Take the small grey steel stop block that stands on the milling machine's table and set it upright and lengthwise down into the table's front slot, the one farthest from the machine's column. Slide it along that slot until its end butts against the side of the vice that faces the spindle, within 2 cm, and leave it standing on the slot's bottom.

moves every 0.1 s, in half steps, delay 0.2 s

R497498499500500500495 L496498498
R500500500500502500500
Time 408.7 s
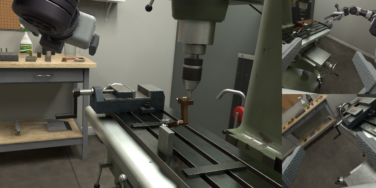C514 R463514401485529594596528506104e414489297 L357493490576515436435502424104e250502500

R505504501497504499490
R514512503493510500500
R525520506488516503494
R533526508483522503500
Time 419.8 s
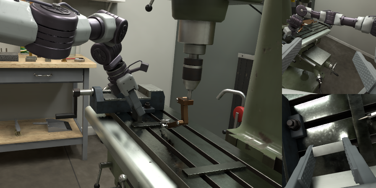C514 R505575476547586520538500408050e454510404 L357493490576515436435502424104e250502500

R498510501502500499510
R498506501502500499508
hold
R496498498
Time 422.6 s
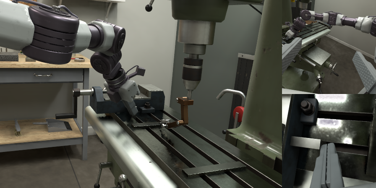C514 R502579479541584536567499426000e456511394 L357492490576516436435502424104e250502500

hold
R495494499
R495486491501498502540
R494470482501498502540
R494452474502500499540
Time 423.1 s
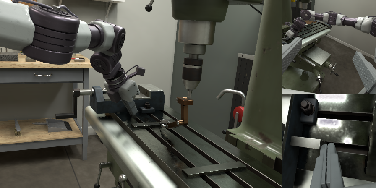C514 R502578479540584537568500426000e456511394 L357493490576515436435502424104e250502500

R489432469502502499540
R487418470500500500540
R486418473498500501536
R487424478
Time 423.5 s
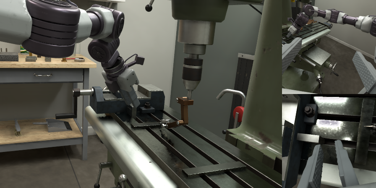C514 R500565474540583538568500427033e458505387 L357492490575515436435502424104e250502500

R490442483
R493460488
R494480494
hold
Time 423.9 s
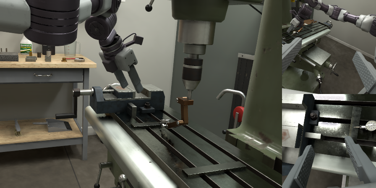C514 R498553470540584537568500426060e459500386 L357493490575515436435502424104e250502500

hold
hold
R496498498
hold
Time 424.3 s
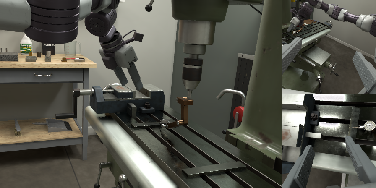C514 R498552470540584537568500426060e459500386 L357493490575515436435502424104e250502500

hold
hold
hold
hold
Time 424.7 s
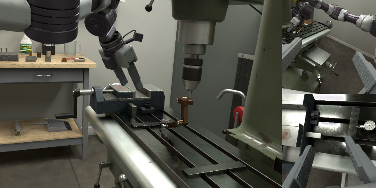C514 R498552470540584537568500426060e459500386 L357493490576515436435502424104e250502500

hold
hold
hold
hold
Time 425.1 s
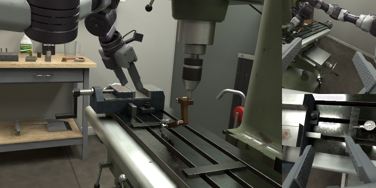C514 R498552470540584537568500426060e459500386 L357493490576515436435502424104e250502500

done
